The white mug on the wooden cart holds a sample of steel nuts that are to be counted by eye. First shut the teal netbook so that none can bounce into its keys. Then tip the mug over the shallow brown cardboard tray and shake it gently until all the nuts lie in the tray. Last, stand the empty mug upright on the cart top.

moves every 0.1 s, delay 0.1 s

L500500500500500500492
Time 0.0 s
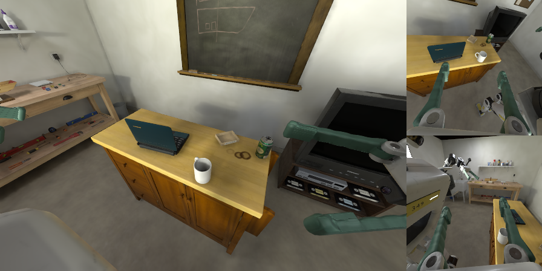C538 R531539284403507522520483596124e637589226 L398542314570554547562487423124e340548218

L502503503
L504507509499500502470
L508514518498500504500
L513522527497500505462
L516528533497500506500
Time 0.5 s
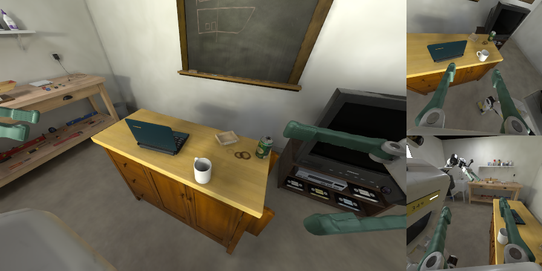C538 R531539284403507522520483596124e637589226 L401547320568558546562487423090e339547222

L517530536497499507462
L518531537497499508500e490489544
L518531537497499508463e494488550
L517532537497499508500e496488550
L517532537497499508470
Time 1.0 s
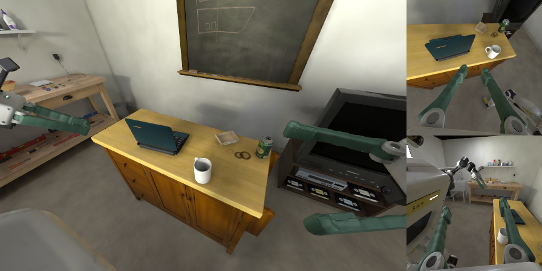C538 R531539284403507522520483596124e637589226 L411564340559569541564491424030e334540244

L517532537497499508500
L517533537497499508491
L516533537497499508500
L516533536497499508500
L515534535497499508500
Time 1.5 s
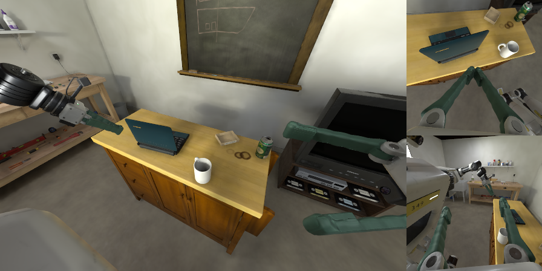C538 R531539284403507522521483596124e637589226 L420583360548580536565495424000e336536275

L515535535498499508500
L513535534498499507500
L512534531497499507500
L509529524498499506500
L506520516499500505500
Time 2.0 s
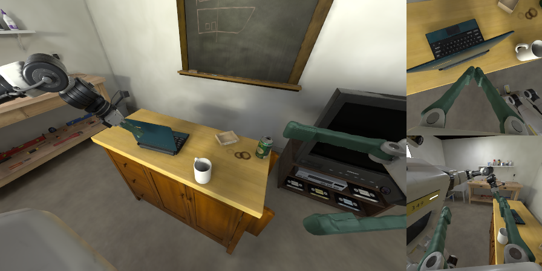C538 R531539284403507522521483596124e637589226 L428602378537588530566498425000e347540303

L502510508
hold
hold
L500500500
hold
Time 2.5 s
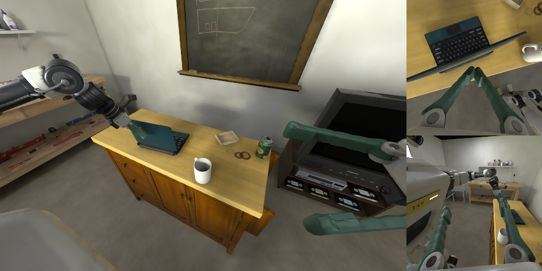C538 R531539284403507522520483596124e637590226 L429606381534589530566500424000e350543309

L501500502
L501499505
L503498512
L506498518
L508498525501499499500
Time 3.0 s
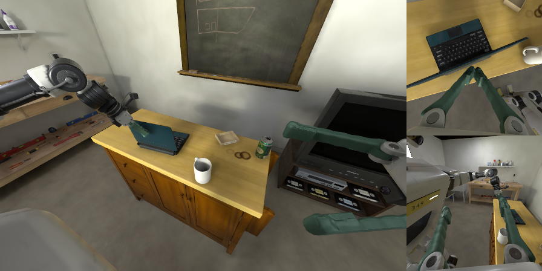C538 R531539284403507522520483596124e637590226 L430605385534589530566500425000e352543311

L510497530502498498500
L511499534503498498500e514503516
L511502535503498498500e514501515
L511506534503498497500
L511510533503498497500
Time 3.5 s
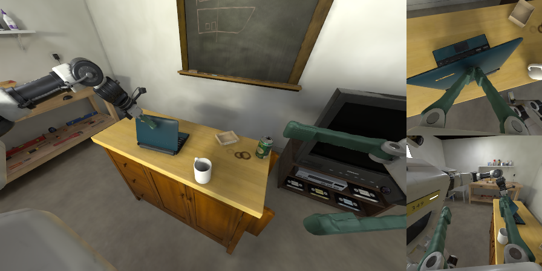C538 R531539284403507522520483596124e637589226 L435605400536587533567500426000e360545320

L509516530503497498500
L509520529503497498500
L508523526503497498500
L507525524503497498500
L506528520503496497500
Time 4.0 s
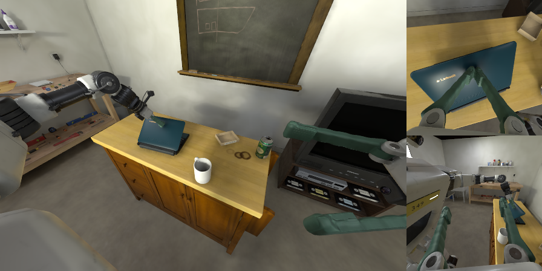C538 R531539284403507522520483596124e637589226 L440614417539584539571500429000e368550327

L505529516503496497500
L504527512503496498500
L503523508503497499500
L502517505502498499500
L501513503501498499500
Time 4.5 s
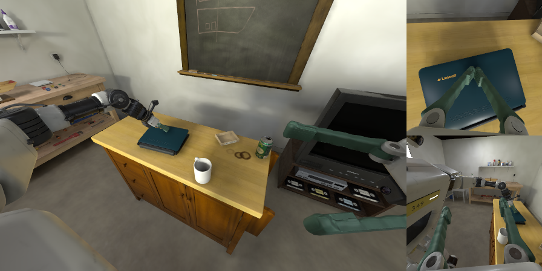C538 R531539284403507522520483596124e637589226 L443630425539580545575500434000e371557329

L500509501501499499500
L500506500
hold
L500501500
hold
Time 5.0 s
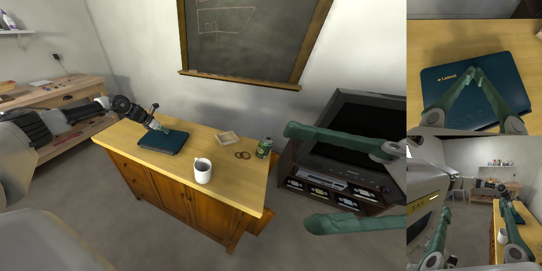C538 R531539284403507522520483596124e637589226 L443633426540579547576500435000e371559329

hold
R497503507 L499494499
R494508516499502500500 L499486498
R491514526498505499500 L497475495
R488519535496509497500 L495466491501500499516
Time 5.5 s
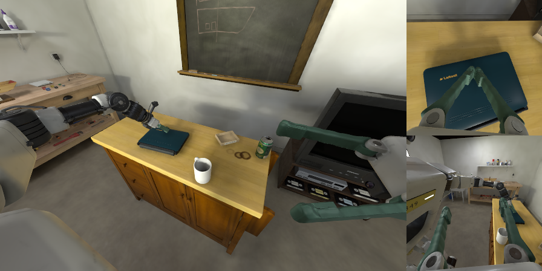C538 R529542288403507524522484596124e636590228 L443629425540579547576500435000e370558328

R486523539494513496500 L492461488
R484526538493516496500 L490461486500500500540
R485527537493517495500 L488462484500500500533
R486529536493518495500 L486463482500501499540
R486530535492518495500 L485464481500501499531
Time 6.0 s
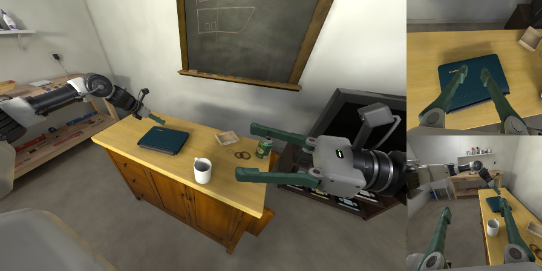C538 R521555309413518546545492589124e629592238 L437608417540578548576501436043e362550322

R485532532492518495500 L483465480500500500540
R485533530493518495500 L482466479500500500528
R486534529493518495500 L482468478500501499537
R486536527492518495500 L482469479
R485537525492517495500 L483472480499501499522
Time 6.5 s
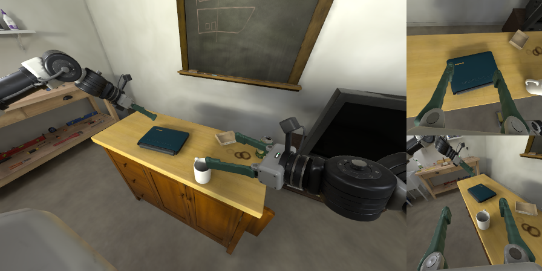C538 R513574327434533567571499570124e617594249 L427589406541577549576501435108e353543312

R486537523493517495500 L487480485
R487534521493516496500 L492488491500500500500
R490526515495512497500 L497494496
R494517509497508497500
R498509504
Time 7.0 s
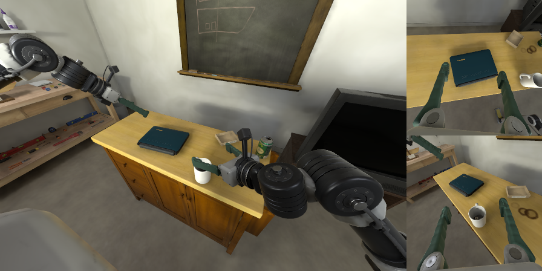C538 R506591337456546577587500550124e602596260 L423581400542576549576500435124e349540306

hold
R500500499500501500500
hold
hold
R500501501 L500501500
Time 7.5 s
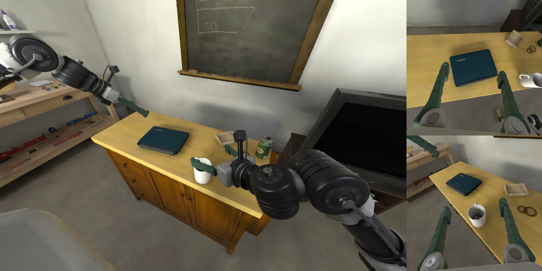C538 R506592338458547578588500547124e600595261 L423581400542576549576500435124e349540306

R500506500499500500500e501504501 L500506500e500505501
R500514500e504508504 L500514500499500500500e501514502
R500521500e507514504 L500522500e500520502
R500525500e507519501 L500525500e499521499
R500523500e506519500 L499523500e499519499
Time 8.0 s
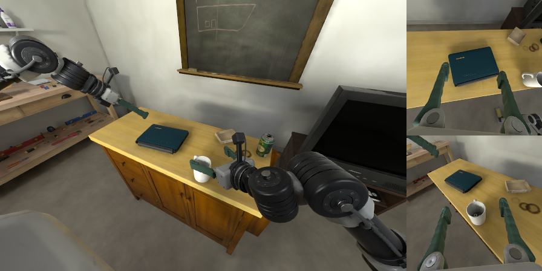C538 R505594336458547577588500547124e600593260 L422582398542577548576499435124e348540305

R500518500e504516503 L500517500e499517500
R501517500e503515504 L500516500e500516500
R500518500e503516504 L500517500e499516500
R500518501e503516504 L500518500e499516499
R500517500e503515505 L500517500e499516499
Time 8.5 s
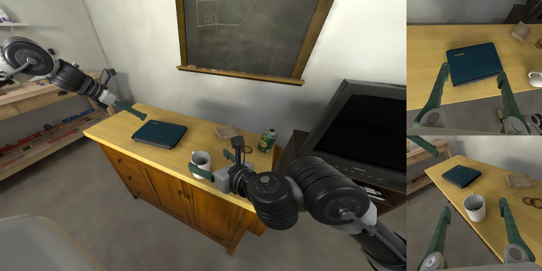C538 R504594334458547578588500547124e601592259 L421583396542577548576500435124e346539302

R500512500e502510508 L500513500e500517500
Re502502508 L500505500501500500500e500511501
Re501498504 Le500504500
Le499500498
R500501500500500500500 Le499500499
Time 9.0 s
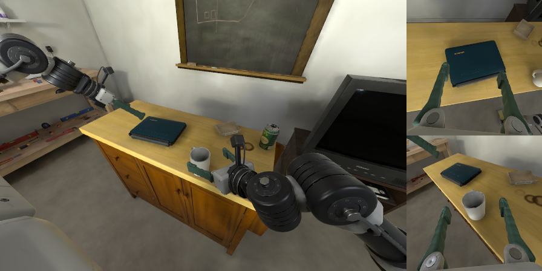C538 R503592332458547578588500547124e601590261 L420581394542577549576500435124e345539301

Le500501500
hold
R500501500
R500501500
R498504502
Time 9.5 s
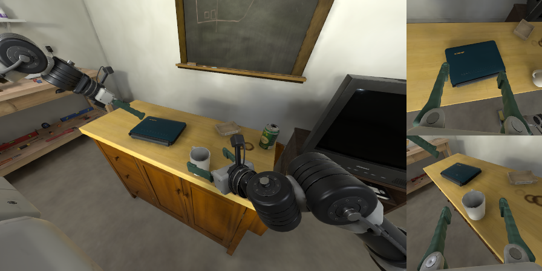C538 R503592333458547578588500547124e601590261 L420580394542576549576500435124e345539301

R496508506
R493515512
R490521517
R487524520
R487524521
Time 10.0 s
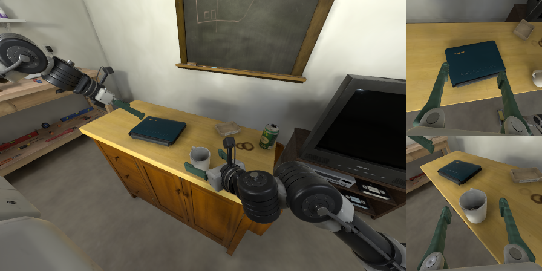C538 R499599339458548577588500547124e599595258 L420580394542576549576500435124e345540301

R490522518
R492517515501500501460
R494511510501499501460
R497506505501500500460
R499503502
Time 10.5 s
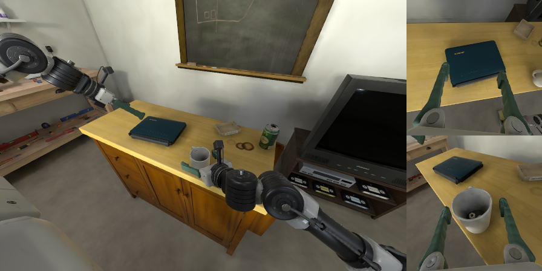C538 R495609347458547577588500548121e596599257 L420580394542576549576500435124e345540301

R499501500500500500460
R500500500500499500460
R500500500500500500468
hold
hold
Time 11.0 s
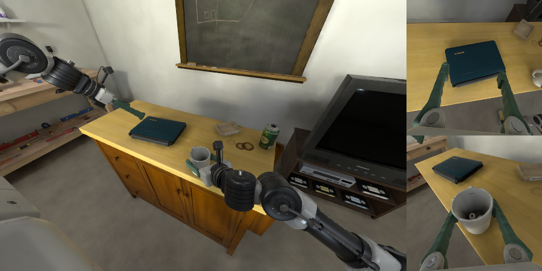C538 R494609347458547578588500547078e596599257 L420580394542576549576500435124e345539301

hold
R501495502
R502489506
R503481516500500502500e494494508
R506476525499501504500
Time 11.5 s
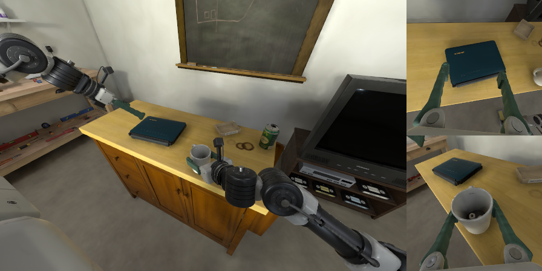C538 R495606349458547578588500548077e596598258 L420580394542576549576500435124e345539301

R508479532498503508500
R510484537497506512500
R511488540497507515500
R511491541497507516500
R511494541497508516500
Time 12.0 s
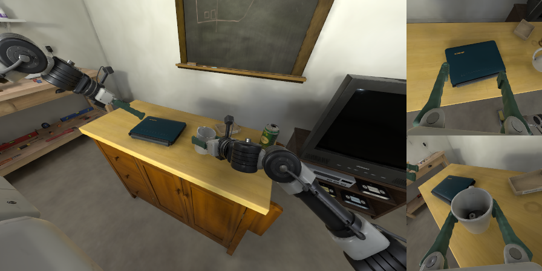C538 R500598369455542579589521539077e592594263 L420580394542576549576500435124e345540301

R511495541496508517500
R512496541496508517500
R512497541497508517500
R511498541497508517500
R511499541496508517500
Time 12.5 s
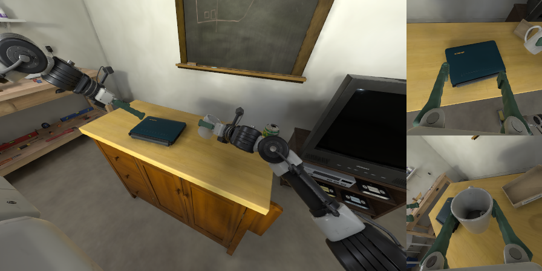C538 R506596392454534582582552524077e583593267 L420580394542577549576500435124e345540301

R512499541496508516500
R511500540496508516500
R511500537497507515500
R509501533497507514500
R507500526497506511500
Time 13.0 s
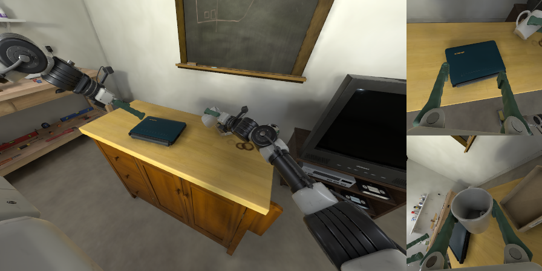C538 R512597414455527585564576510077e571584274 L420580394542577549576500435124e346540301

R505499518498504507500e486476511
R503499509e494484507
R502499503500501501500e498494502
Le502507503
hold
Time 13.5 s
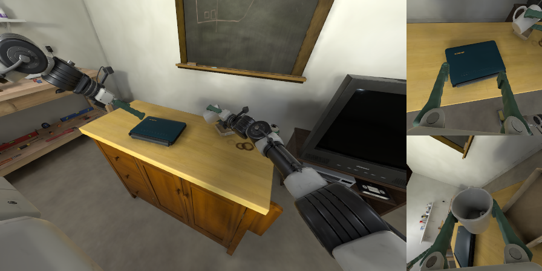C538 R513597421457525587557582505077e564574279 L420580394542577549576500435124e345539300

hold
hold
hold
hold
R500498499
